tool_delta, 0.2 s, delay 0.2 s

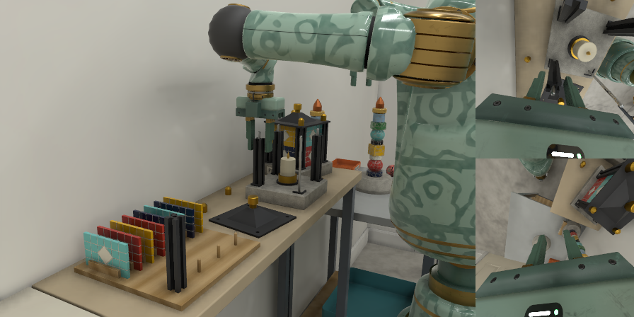R 361 106 1316, -1 100 0, -100 -1 -8, 34. L 55 243 1069, 1 100 0, 86 -1 -51, 38. Base. Camera 379, 0 25 97, 100 0 0

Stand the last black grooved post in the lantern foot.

R500500500 L495500458 B500500500
